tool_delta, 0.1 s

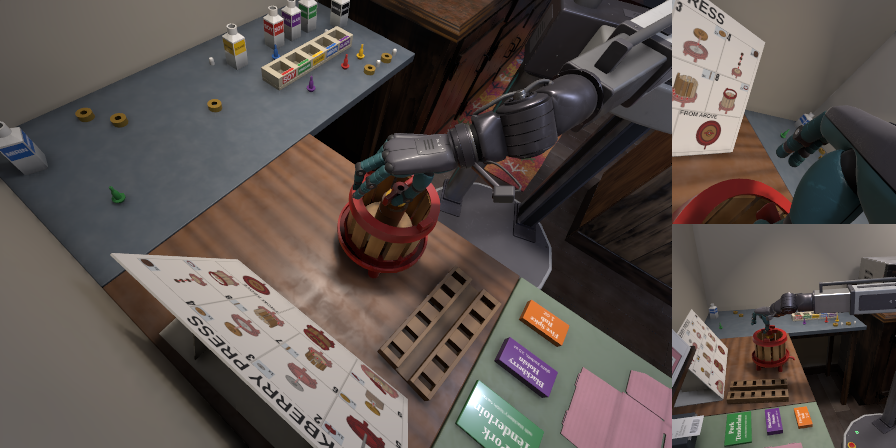R 116 428 329, -35 94 -1, -94 -35 -3, 61, tips 14 8 122, 23 84 123, 6 84 123, -8 32 78, -18 32 70. Base. Camera 641, 9 85 53, 99 -10 0

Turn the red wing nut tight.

R474515507500500500498t501502500i500500500r500500499l500500500 B500500500
